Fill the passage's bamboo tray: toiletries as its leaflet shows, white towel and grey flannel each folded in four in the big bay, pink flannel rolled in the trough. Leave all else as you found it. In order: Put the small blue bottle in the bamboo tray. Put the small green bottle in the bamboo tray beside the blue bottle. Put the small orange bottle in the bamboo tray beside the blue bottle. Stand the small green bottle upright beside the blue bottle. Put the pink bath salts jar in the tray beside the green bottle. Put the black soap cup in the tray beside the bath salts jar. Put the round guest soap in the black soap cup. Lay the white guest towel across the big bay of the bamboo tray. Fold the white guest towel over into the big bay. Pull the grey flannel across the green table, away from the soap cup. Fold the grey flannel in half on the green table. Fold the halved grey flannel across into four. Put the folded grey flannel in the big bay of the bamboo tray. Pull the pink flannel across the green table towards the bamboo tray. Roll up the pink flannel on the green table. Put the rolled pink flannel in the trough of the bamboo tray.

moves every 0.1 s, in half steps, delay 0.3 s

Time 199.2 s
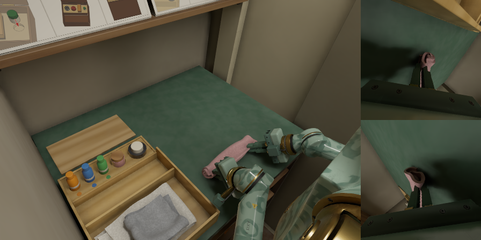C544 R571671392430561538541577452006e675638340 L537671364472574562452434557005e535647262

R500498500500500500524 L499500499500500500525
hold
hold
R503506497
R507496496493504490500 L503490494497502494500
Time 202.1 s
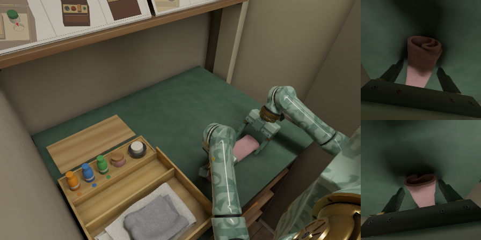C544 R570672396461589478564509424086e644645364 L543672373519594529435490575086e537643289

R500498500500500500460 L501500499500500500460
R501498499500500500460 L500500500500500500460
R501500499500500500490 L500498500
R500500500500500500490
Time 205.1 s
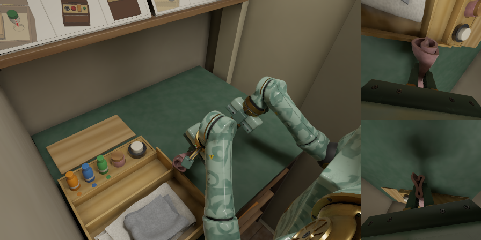C544 R540651389447585496561534428012e623644363 L514651366480591536441459570012e530642287

R402494464506500503500 L400492463490496507500
R407500462 L406498457489496505500
R412504455500500503500 L412504452489496503500
R420510452496498504500e457472508 L420510449487496501500
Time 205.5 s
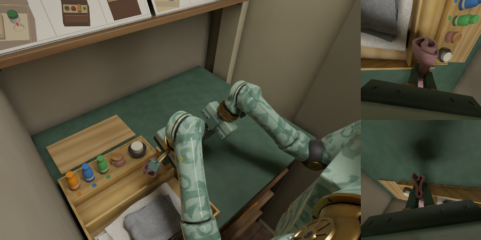C544 R518650381447585500560537429012e607640362 L492649358476593529440462570012e521640286

R426516449491496506500e463472514 L426514446486496500500
R432524449490496507500e467472518 L432520446484496498500
R439530451489496503500e467470512 L437528449483498497500
R460544464483498491500e464466518 L458542463483498488500
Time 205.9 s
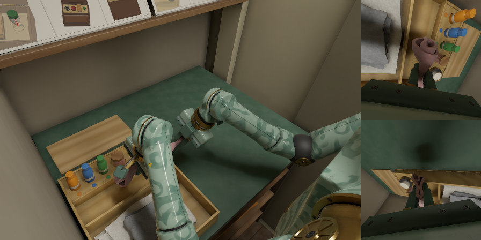C544 R499650372446584499560538430012e595633362 L473650349474594521439467572012e511637282

R481558480476500481500e466460525 L479554478483500483500
R493560498478502480500e471462525 L490558496485500487500
R494554508485502484500e473468512 L491552506486500494500
R494546514e476476504 L488542511487500501500
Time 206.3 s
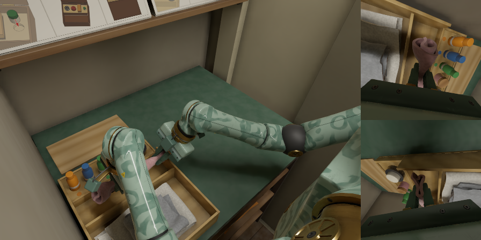C544 R486657362447584490562531428012e587626365 L460657339478597510436478574012e505635278

R491536517e480480500 L487534515489498505500
R494522514499500499500 L491518511493498507500
hold
hold
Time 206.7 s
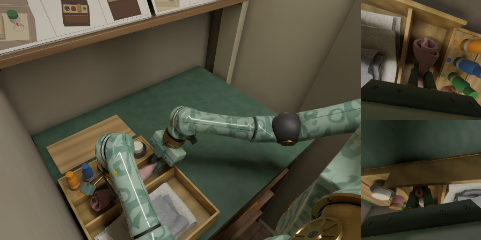C544 R484669362456588482564516425012e581619368 L458668339484599499435490576012e503633280

hold
R499500501500500500500 L499500501
hold
hold
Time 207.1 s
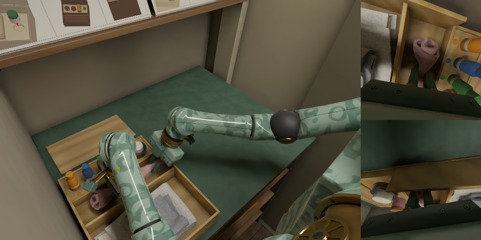C544 R483670364456588481564516425012e579617368 L457670340481598496435491576012e502632282

hold
R503504500
R500500500500500500500 L500500500
hold
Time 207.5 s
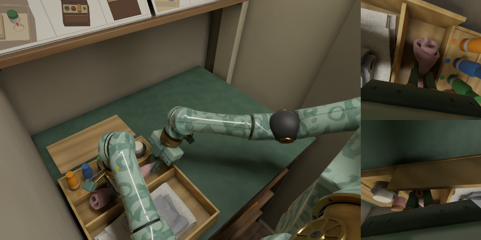C544 R483669364456587481564516425012e579617368 L457670341481598496435491576012e502632282

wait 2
R500500500500500500540 L500500500500500500540
R500500500500500500540 L500500500500500500540
R500500500500500500536 L500500500500500500536
hold
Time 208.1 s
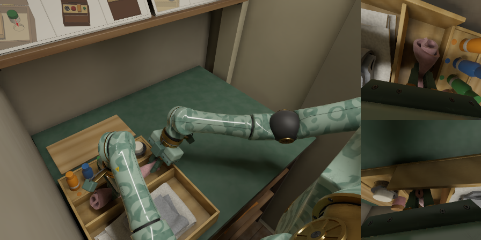C544 R482669364455587481564516425012e579617368 L457670341481598496435491576012e502632282

R500496503501500499500 L501494501501500501500
R507480507506504497500 L501474501504500507500
R513458513513504499500 L504450501510500513500
R517438514517504500500 L508436503511500517500
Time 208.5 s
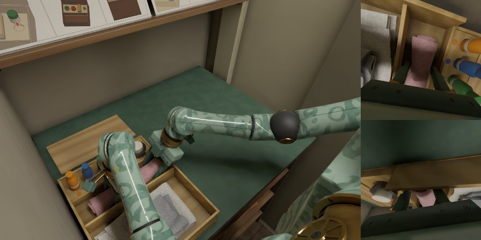C544 R483669363456587481564516425053e579617367 L457670340482598496435491576054e502632282

R521432516517504500500 L517436509512502516500
R546442531517504497500 L543446530522506509500
R576452549516504493500 L574458551531508503500
R599466565514504489500 L595468564537512501500
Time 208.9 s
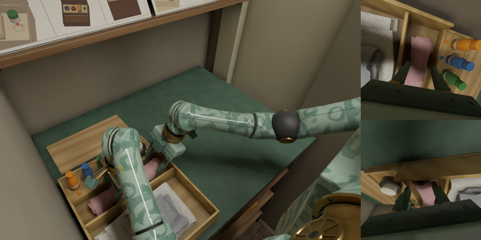C544 R484664365457589486563519425053e581618369 L457663341475597500436483575054e503633280

R611476571513504487500 L599474568537512498500
R612484573513504487500 L599478568537514498500
R613484574512506489500 L601478570537514498500
R613484574510506487500 L603478570537514498500
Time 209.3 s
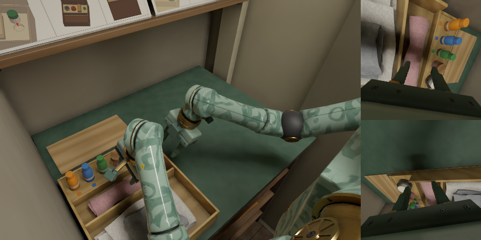C544 R499652375460592499562527426053e590624376 L471651350470593523442463572054e509637280

R613486577510504487500 L602478571534512495500e539516506
R610492580510504487500 L598486570517506495500e549508542
R609494584507504487500 L595494570497500494500e558498577
R607498588507504487500 L591500571482494495500
